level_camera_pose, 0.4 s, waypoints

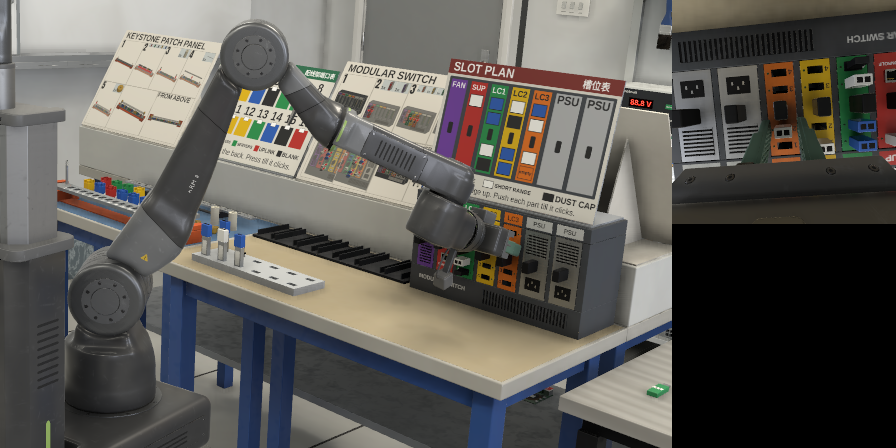R 321 442 1707, 63 34 70, -74 0 67, 30. Base. Camera 574, 2 24 97, 100 -7 0
R580611677563534570426500567030 B500500500

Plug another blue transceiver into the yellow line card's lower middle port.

R569611669563534569426500567030
